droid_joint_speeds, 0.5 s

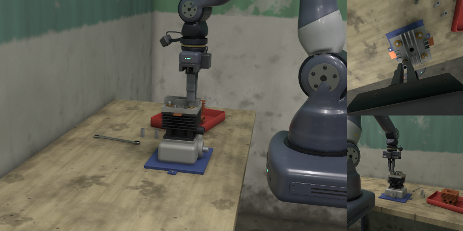R joints 14 18 110 0 53 170, 382 -79 951, 0 0 -100, -7 -100 0, 11. Torso joints 490. Base. Camera 203 1101 1238, 18 -94 -27, -98 -20 3

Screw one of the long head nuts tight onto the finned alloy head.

[0.00, 0.00, 0.00, 0.00, 0.00, 0.00, 0.81, 0.000, 0.000, 0.000, 0.000]
